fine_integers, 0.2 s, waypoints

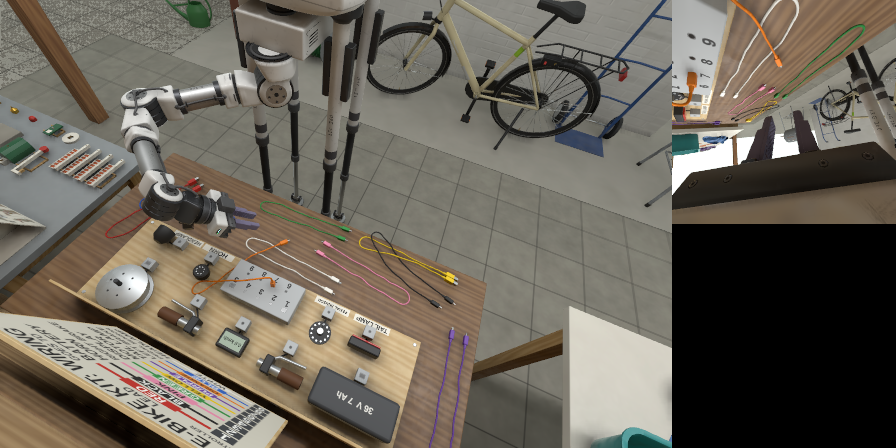R 610 135 967, -53 54 -65, -71 -71 -1, 27. Base. Camera 970 473 1658, -54 -16 -83, -40 91 9
61019,13545,96689,-23935,9887,10989,2691,0,0,0

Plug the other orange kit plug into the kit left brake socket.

61320,13528,90510,-24468,9766,10639,2691,-1,-14,0
